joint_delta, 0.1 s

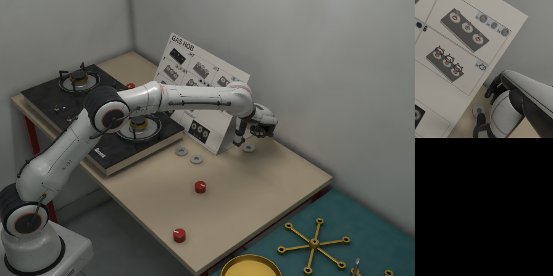R joints 32 42 67 12 47 -41, 769 -333 43, 2 13 -99, 97 -26 -1, 28, tips 23 32 155, 23 101 157, 9 62 105, -14 57 94, -31 56 84. Torso joints 367. Base. Camera -591 -940 1187, 69 39 -61, 49 -87 0

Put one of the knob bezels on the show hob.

R498502514518473496501t500500500i500500500m500501500r500501499l500500500 B500500500
